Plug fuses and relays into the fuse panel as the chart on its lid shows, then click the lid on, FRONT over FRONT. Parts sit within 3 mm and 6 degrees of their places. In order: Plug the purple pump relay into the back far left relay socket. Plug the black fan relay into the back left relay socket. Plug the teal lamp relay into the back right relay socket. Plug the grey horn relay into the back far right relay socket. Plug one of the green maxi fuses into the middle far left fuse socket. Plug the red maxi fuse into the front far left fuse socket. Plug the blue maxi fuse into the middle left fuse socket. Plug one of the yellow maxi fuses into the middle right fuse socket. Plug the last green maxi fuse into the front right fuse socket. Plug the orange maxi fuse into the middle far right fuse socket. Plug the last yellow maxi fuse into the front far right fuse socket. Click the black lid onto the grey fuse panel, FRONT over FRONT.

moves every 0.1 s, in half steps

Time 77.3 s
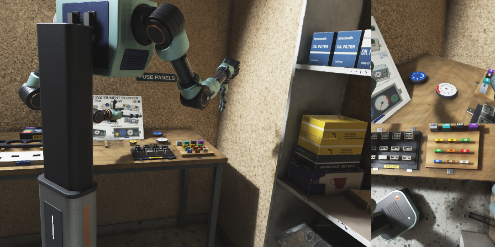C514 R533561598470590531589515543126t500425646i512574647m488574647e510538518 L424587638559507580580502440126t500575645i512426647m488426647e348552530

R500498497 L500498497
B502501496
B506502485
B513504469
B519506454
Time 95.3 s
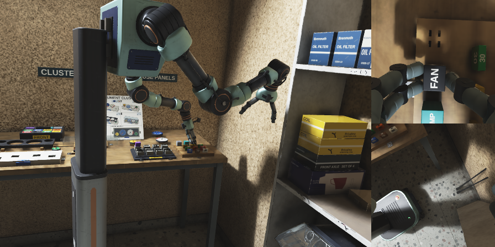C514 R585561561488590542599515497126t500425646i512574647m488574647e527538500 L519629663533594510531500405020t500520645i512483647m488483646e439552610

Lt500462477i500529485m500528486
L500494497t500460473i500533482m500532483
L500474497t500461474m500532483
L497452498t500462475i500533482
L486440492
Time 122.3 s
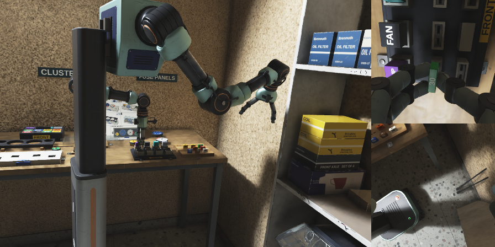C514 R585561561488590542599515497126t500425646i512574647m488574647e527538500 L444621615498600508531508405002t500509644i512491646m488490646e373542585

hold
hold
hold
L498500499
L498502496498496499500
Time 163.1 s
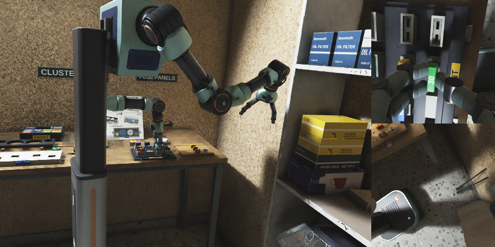C514 R585562561488590542599515497126t500425646i512574647m488574647e527538500 L471625613509599512534508406002t500508644i512490646m488489646e395555570

L498514499
L498516499
L498516499
L497520500
L497522500t500462470i500533480m500533481
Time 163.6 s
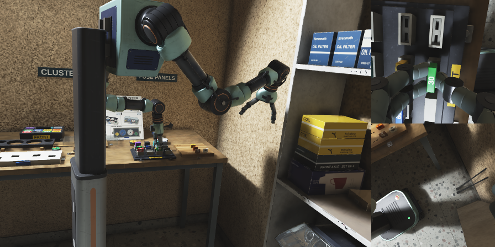C514 R585562560488590542599515497126t500425646i512574647m488574647e527538500 L471626613509599512534508406001t500508644i512490646m488489646e396555570

L497526500
L497530500
L497528500
L497532500
L499500502
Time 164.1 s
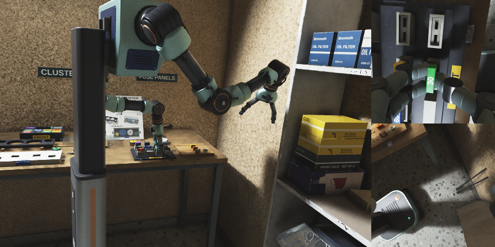C514 R585561560488590542599515497126t500425646i512574647m488574647e527538500 L471628613510599513534509406001t500507643i512489646m488489646e396555570

hold
hold
hold
hold
hold
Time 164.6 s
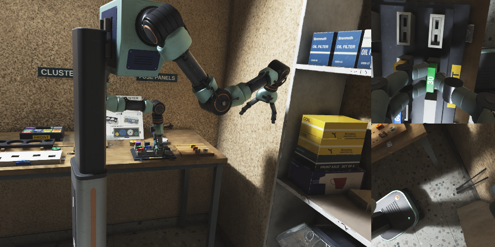C514 R585562560488590542599515497126t500425646i512574647m488574647e527538500 L471627613509599512534508406002t500507644i512489646m488489646e396555570

L497502500t500476485i500522490m500522490
L497504500t500496498i500504499m500504499
Lt500501500i500499500m500499500
Lt500502500i500497500m500497500
L498502499t500502500i500497500m500497500
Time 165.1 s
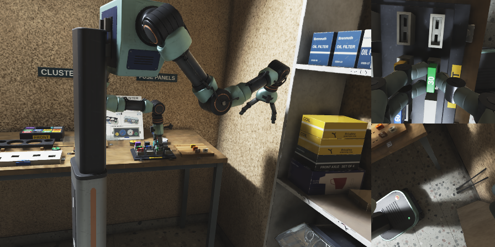C514 R585562560488590542599515497126t500425646i512574647m488574647e527538500 L471628613509599512534508406006t500510644i512487646m488487647e396555570

L498492499t500502500i500497500m500497500
L499474502i500498500m500497500
L505456503t500503500
L530458516497500500500t500504500i500499500
L560472530495500504500t500504501
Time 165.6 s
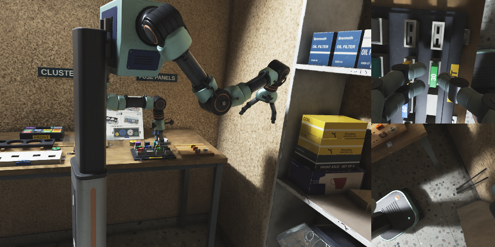C514 R585562561488590542599515497126t500425646i512574647m488574647e527538500 L473621614509599511534507406013t500514644i512484646m488484647e397556572

L583486541494502505500t500503501i500499500
L594496547494502505500t500502501
L596498548494502505500
L594498547495502504500t500501500
L593496545495502504500t500501500
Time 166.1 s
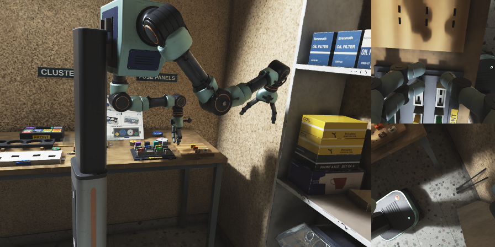C514 R585562561488590542599515497126t500425646i512574647m488574647e527539500 L497620626504600505532504405017t500517645i512483646m488483647e424560585

L592498547495500504500
L590500546495500504500
L585504542495502504500
L564516530
L535528517499500502500
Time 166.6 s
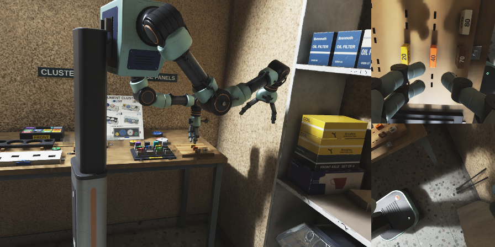C514 R585562561488590542599515497126t500425646i512574647m488574647e527539500 L520621638500600501531500405017t500518645i512483646m488483647e450553598

L511522505
hold
hold
hold
L498512499
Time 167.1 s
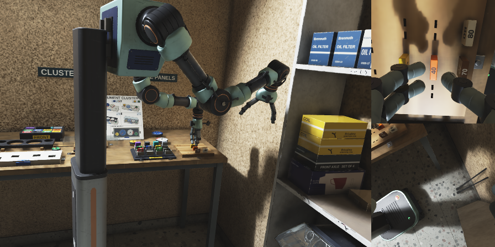C514 R585562560488590542599515497126t500425646i512574647m488574647e527539500 L521624638500600500531500405017t500518645i512483646m488483647e453551599

L497524498
L497528498
L497522498
L497512498
L498502499
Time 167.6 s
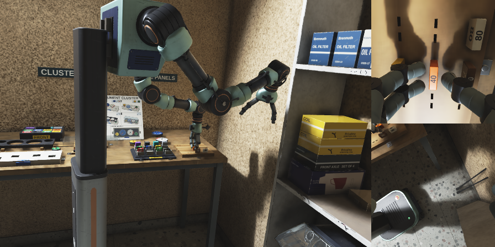C514 R585562561488590542599515497126t500425646i512574647m488574647e527539500 L521630638500600500532501405017t500518645i512483646m488483647e454551599

hold
Lt500496500i500504500m500504500
Lt500495500i500505500m500505500
Lt500495500m500505500
Lt500495500i500505500m500505500
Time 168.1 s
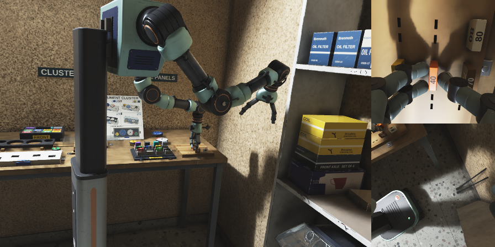C514 R585562561488590542599515497126t500425646i512574647m488574647e527539500 L521630638500600500532501405008t500513645i512488647m488488647e454551599

Lt500495500i500505500m500505500
Lt500501500i500502500m500502500
Lt500484492i500512494m500512494
Lt500469480i500523487m500524487
L498494499t500460469i500531480m500532480
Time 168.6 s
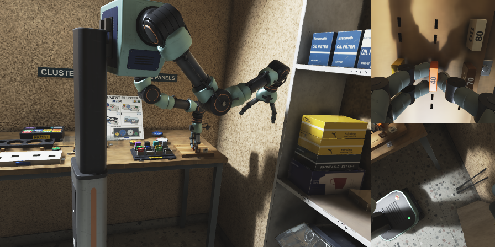C514 R585562561488590542599515497126t500425646i512574647m488574647e527539500 L521630638500600500532501405002t500510644i512491646m488491646e454551599

L498474499t500462470
L494454498t500463471i500531481
L479448492t500463472
L457456485502500501500m500532480
L430474478504500501500
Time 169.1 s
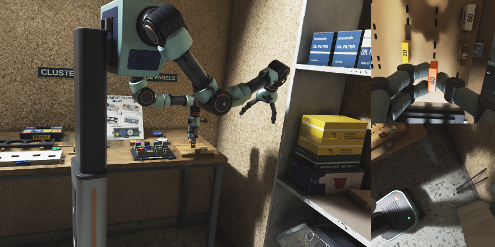C514 R585562561488590542599515497126t500425646i512574647m488574647e527539500 L515620637500600502531502405002t500509644i512490646m488491646e448554597

L409490473504500501500
L400498469503500502500
L395500468505500503500
L400500469506500502500
L403502471506500502500
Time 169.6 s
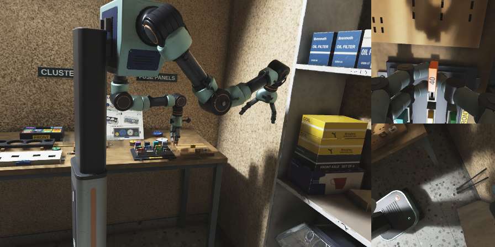C514 R585562561488590542599515497126t500425646i512574647m488574647e527539500 L489620629499600507531507405002t500509644i512490646m488491646e422560588

L426506477
L450512484502500501500
L474510492
hold
hold
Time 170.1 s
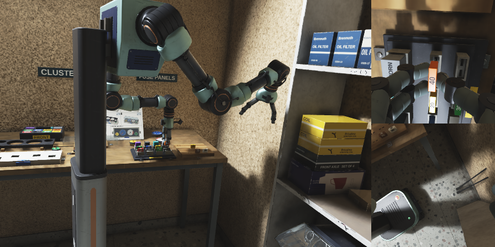C514 R585562561488590542599515497126t500425646i512574647m488574647e527538500 L480622626498600508531508405002t500509644i512490646m488491646e410559585

hold
Lt500464474
L497502498500500503500
L497506498
L498508499
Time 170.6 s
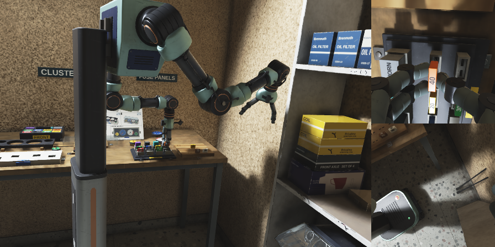C514 R585562561488590542599515497126t500425646i512574647m488574647e527539500 L480623626497600508531509405002t500509644i512490646m488491646e411559585

L498510499
L498510499
L498510499
L498510499
L498510499
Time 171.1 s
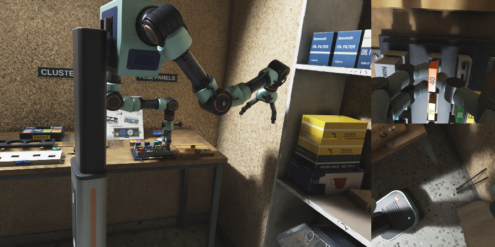C514 R585562560488590542599515497126t500425646i512574647m488574647e527539500 L480625626497600508531509405002t500509644i512490646m488491646e412559584

L498514499
L498516499
L498516499
L496520499
L496524499t500463472
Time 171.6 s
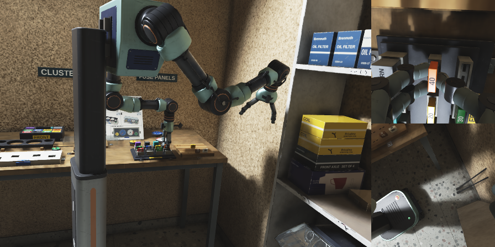C514 R585562560488590542599515497126t500425646i512574647m488574647e527538500 L480627626497600509531509405001t500509644i512490645m488491646e412559584

L497528500
L497530500
L497528500
L497532500
L499500502
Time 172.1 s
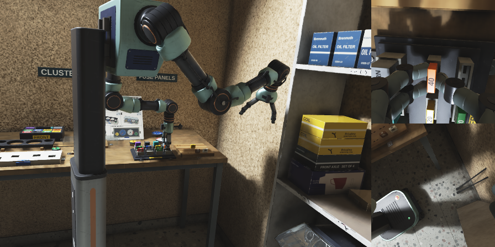C514 R585561560488590542599515497126t500425646i512574647m488574647e527538500 L480628626497600509531510405001t500508643i512490645m488490645e413559584

hold
hold
hold
L499502502501500498500
hold
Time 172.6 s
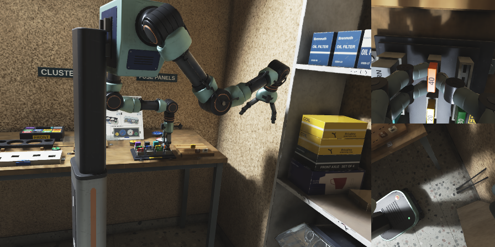C514 R585562560488590542599515497126t500425646i512574647m488574647e527539500 L480628626497600508531509405002t500509643i512490645m488490646e412559584

L499502502t500473483i500523488m500524488
L497504500t500491496i500507497m500507497
Lt500501500i500499500m500499500
Lt500502500i500498500m500498500
Lt500502500i500498500m500498500
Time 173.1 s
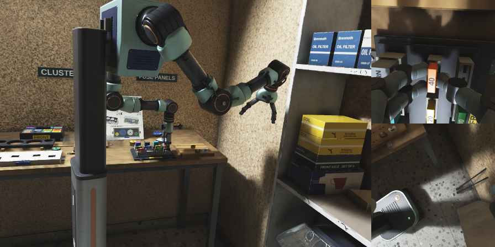C514 R585562560488590542599515497126t500425646i512574647m488574647e527538500 L480628626497600508531509405007t500512644i512487646m488488646e412559584

L497500500
L498490499
L498468499
L503452502t500501499i500499500m500499500
L527452517498500499500
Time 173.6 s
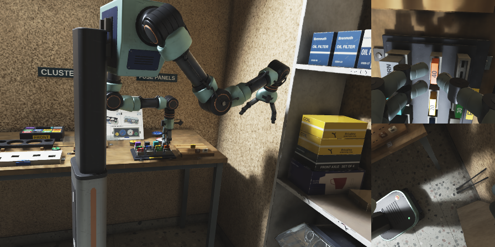C514 R585562561488590542599515497126t500425646i512574647m488574647e527539500 L481622627497600508531509405009t500513643i512486646m488487646e411559585

L554462531496500499500t500503501i500498500m500497500
L578478545494500498500t500503502i500498501
L591494551494500498500t500504502i500498501
L596498555494500498500
L595498552495500497500i500499500m500499501
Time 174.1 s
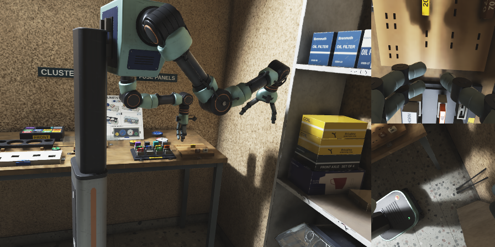C514 R585562561488590542599515497126t500425646i512574647m488574647e527539500 L503618639498600503531503405016t500517645i512484647m488484646e432558596

L591502551495500497500i500499500
L578510545497500498500
L553524529
L527534514
L508524503
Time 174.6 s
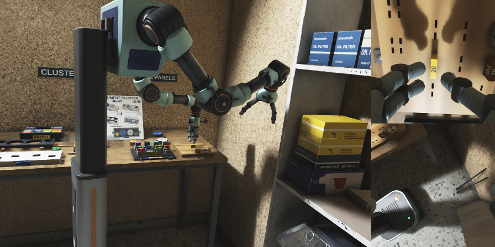C514 R585562561488590542599515497126t500425646i512574647m488574647e527539500 L518624648499600500531501405017t500517645i512483647m488483647e452549605

R497498498 L500506500500500497500
L497498498
L497498498500500500500
hold
hold
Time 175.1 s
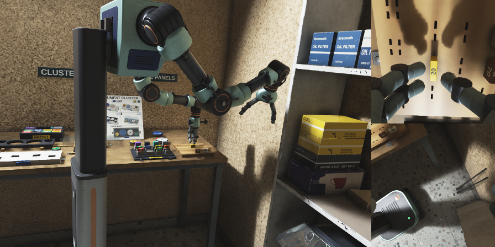C514 R585562561488590542599515497126t500425646i512574647m488574647e527539500 L518625648499600500531500405017t500517645i512483647m488483647e453549605

L498510499
L497520498501498498500
L497524498
L497522498
L498512499
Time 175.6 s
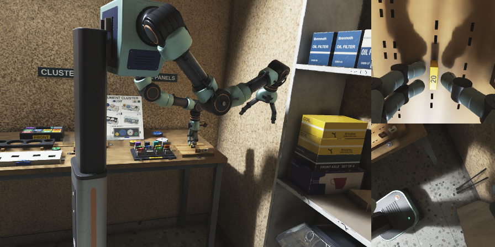C514 R585562561488590542599515497126t500425646i512574647m488574647e527539500 L518630648500600500532500405017t500517645i512483647m488483647e454549605

hold
hold
Lt500497501i500504500m500505500
Lt500496501i500505500m500506500
Lt500495500i500505500m500506500
Lt500494500i500505500m500506500
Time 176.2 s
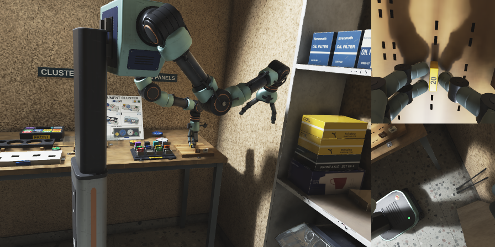C514 R585562561488590542599515497126t500425646i512574647m488574647e527539500 L518630648500600500532500405009t500514646i512487647m488488647e454548605

Lt500494500i500505500m500506500
Lt500499499i500501499m500502499
Lt500483491i500513494m500514493
Lt500468479i500525486m500525485
L498494499t500460469i500532480m500533479
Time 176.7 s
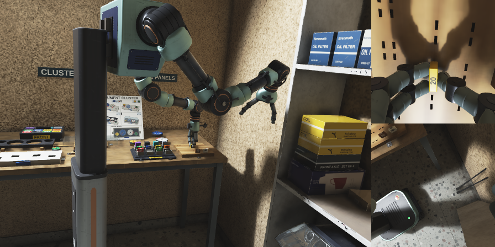C514 R585562561488590542599515497126t500425646i512574647m488574647e527539500 L518630648500600500532500405003t500511645i512490646m488491646e454549605

L500472497
L496452495t500462471i500532481
L479446481
L458456463502500501500t500463472
L436474445503500502500
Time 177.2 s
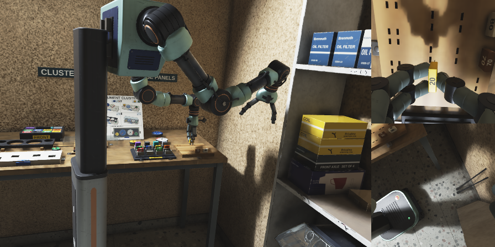C514 R585562561488590542599515497126t500425646i512574647m488574647e527539500 L514621645500600501532501405002t500509644i512490646m488491646e446553602

L421490432505502503500
L417498427506502502500
L415500426506500502500
L417500427505500503500
L418502428
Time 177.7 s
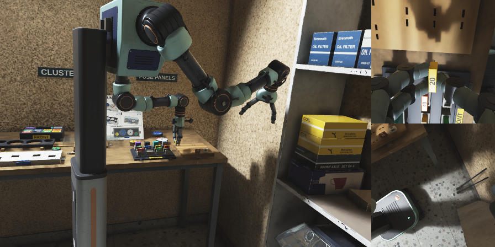C514 R585562561488590542599515497126t500425646i512574647m488574647e527539500 L493620626498600506531507405002t500510644i512490646m488491646e424560584

L437506444503500502500
L456512462
L478510480
hold
hold
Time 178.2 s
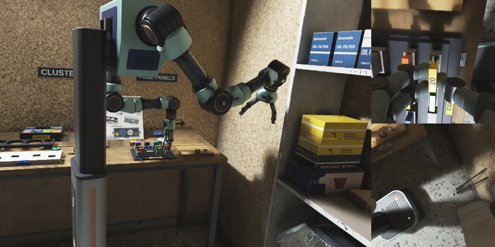C514 R585562560488590542599515497126t500425646i512574647m488574647e527538500 L483622617497600508531508405002t500510644i512490646m488491646e414560575

hold
hold
L497502498500504500500
L497506498502506501500
L498510499
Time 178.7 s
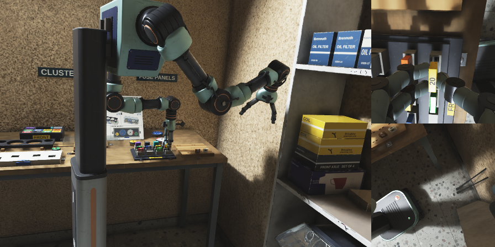C514 R585562561488590542599515497126t500425646i512574647m488574647e527539500 L483622617497600508529509405002t500510644i512490646m488491646e415560575

L500510500
L500510500
L498510499501500498500
L498510499
L496510499
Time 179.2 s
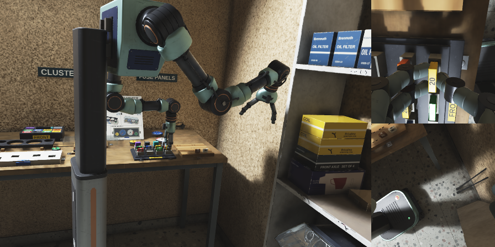C514 R585562561488590542599515497126t500425646i512574647m488574647e527539500 L483625617497600509529509405002t500509644i512490646m488491646e415560574

L497512500
L498516499
L498516499
L497518500
L497522500t500464474i500533480m500533479
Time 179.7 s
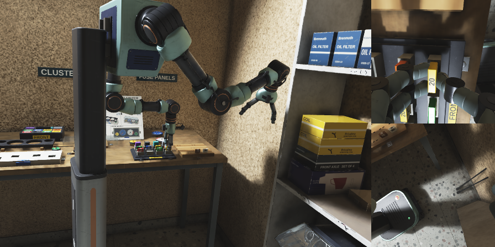C514 R585562560488590542599515497126t500425646i512574647m488574647e527538500 L483627617498600509529510405001t500509644i512490646m488491646e415560575

L497526500t500463472i500532481m500533480
L497526500
L497528500
L497532500
L499500502
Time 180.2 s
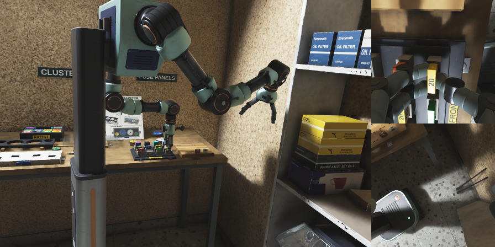C514 R585561560488590542599515497126t500425646i512574647m488574647e527538500 L483628617498599510529510405001t500508643i512490646m488490646e416560575

hold
hold
hold
hold
hold
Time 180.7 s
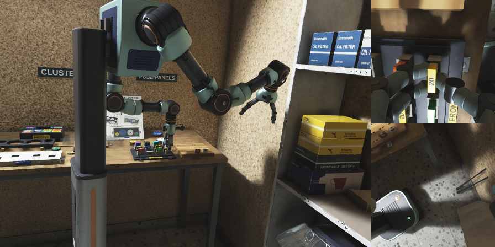C514 R585562560488590542599515497126t500425646i512574647m488574647e527539500 L483628617497600509529509405002t500509643i512490646m488490646e415560575

L497504500t500471481i500525487m500526486
Lt500489495i500509497m500510497
Lt500501500i500499500m500499500
Lt500502500i500498500m500498500
L498502499t500502500i500497500m500497500
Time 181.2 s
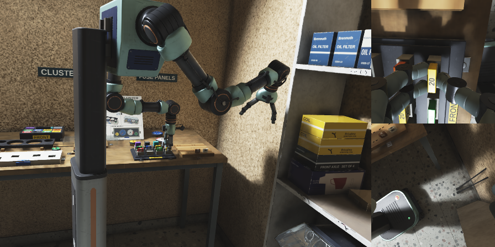C514 R585562560488590542599515497126t500425646i512574647m488574647e527538500 L483628617497600509529509405006t500511644i512488646m488488647e415560575

L497494500t500502500
L497478500i500498500m500498500
L498460499
L498436499
L498418499t500501500m500498500
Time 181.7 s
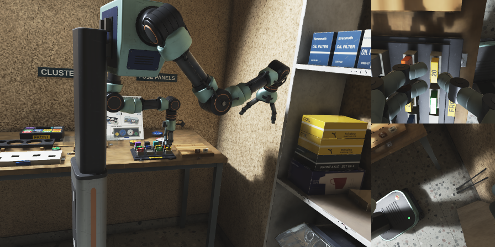C514 R585562561488590542599515497126t500425646i512574647m488574647e527539500 L483620618498600509529509405010t500513644i512485646m488486647e414560574

L498410499t500502501i500499500
L498412499t500503501
L498430499m500499500
L498452499
L498474499
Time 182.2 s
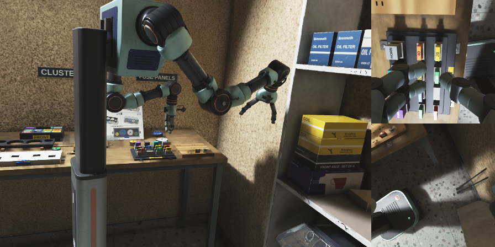C514 R585562561488590542599515497126t500425646i512574647m488574647e527539500 L483601617498600509529509405014t500516645i512484646m488484647e416560576

L498490499t500501501
hold
hold
B500500501
B497501506
B493503517
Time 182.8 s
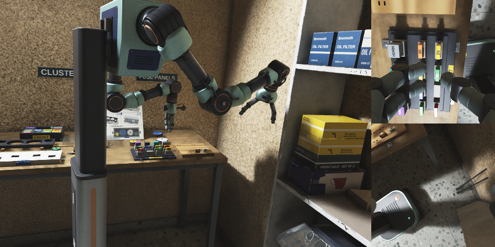C514 R585562561487590542599515498126t500425646i512574647m488574647e527539501 L482600618497600509529509405015t500517646i512484646m488484647e415560576

B488505530
B484507543
B479508553
B476509561
B473510569
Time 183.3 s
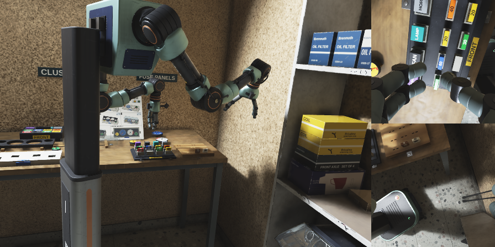C514 R566562583481590539598515514126t500425646i512574647m488574647e519539514 L456600622496600508544509411015t500517646i512484646m488484647e396560570

B471511575
B469511579
B468511581
B469511578
B471511573
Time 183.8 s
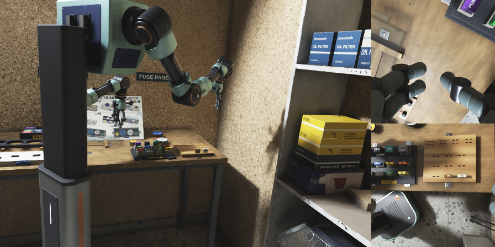C514 R525562614471590532590515541126t500425646i512574647m488574647e499539534 L408600620494600507568509427015t500517646i512484646m488484647e366560553

B474510568
B476509562
B480507553
B484506541
B489505530
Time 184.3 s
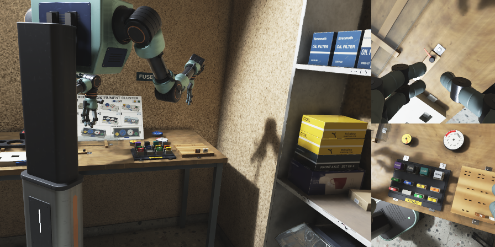C514 R490562628465590525580515559126t500425646i512574647m488574647e482538545 L374600609493600505582509443015t500517646i512484646m488484647e348560535

B493503518
hold
hold
hold
hold
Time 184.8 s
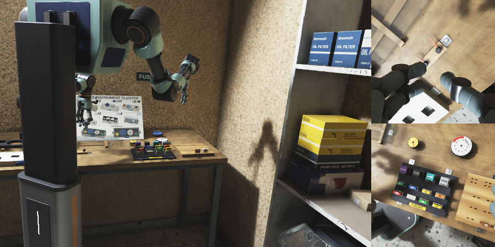C514 R485562630464590524578515561126t500425646i512574647m488574647e479538546 L370600607492600505583509445015t500517646i512484646m488484647e345560533

hold
hold
hold
hold
hold
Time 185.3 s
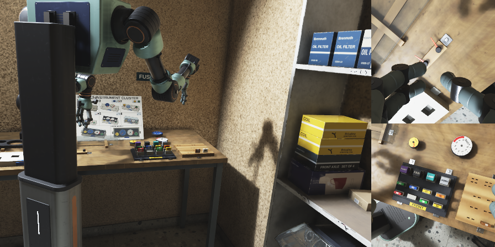C514 R485562629464590524578515561126t500425646i512574647m488574647e479539546 L370600607492600505583509445015t500517646i512484646m488484647e345560532

hold
L485506511499512502500t500502500i500498501m500498500
L467514526499524502500t500505500i500495501m500495500
L450520540496532502500i500495500
L438520550496534502500
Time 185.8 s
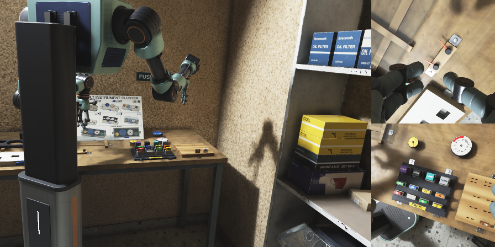C514 R485562629464590524578515561126t500425646i512574647m488574647e479539546 L364602612492600505574509434023t500521646i512481647m488481647e337559538

L425516558495534504500
L417508559493534503500
L413498559493532503500
L410490559496528502500
L408482555497524500500
